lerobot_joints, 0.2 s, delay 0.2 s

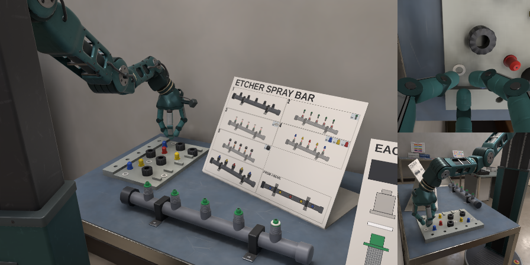R joints 8 45 43 -29 -63 -128, 636 -116 54, -4 4 -100, -61 79 5, 14, tips 0 -15 153, 14 8 152, -13 8 152. Torso joints 714. Base. Camera -610 -416 556, 92 15 -37, 14 -99 -6
{"j1.pos": 7.6, "j2.pos": 45.0, "j3.pos": 43.2, "j4.pos": -28.6, "j5.pos": -63.4, "j6.pos": -127.8, "grip.pos": 10, "thumb_x.pos": 0.0, "thumb_y.pos": -15.3, "thumb_z.pos": 152.6, "index_x.pos": 13.7, "index_y.pos": 7.9, "index_z.pos": 152.5, "middle_x.pos": -13.1, "middle_y.pos": 7.6, "middle_z.pos": 152.3, "t1.pos": 713.6, "forward.pos": 0.0, "left.pos": 0.0, "turn_left.pos": 0.0}

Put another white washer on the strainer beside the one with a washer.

{"j1.pos": 7.7, "j2.pos": 46.0, "j3.pos": 40.4, "j4.pos": -28.9, "j5.pos": -61.8, "j6.pos": -126.9, "grip.pos": 10, "thumb_x.pos": 0.0, "thumb_y.pos": -16.0, "thumb_z.pos": 152.0, "index_x.pos": 13.9, "index_y.pos": 8.0, "index_z.pos": 152.4, "middle_x.pos": -13.5, "middle_y.pos": 7.3, "middle_z.pos": 152.3, "t1.pos": 713.6, "forward.pos": 0.1, "left.pos": 0.1, "turn_left.pos": 0.0}
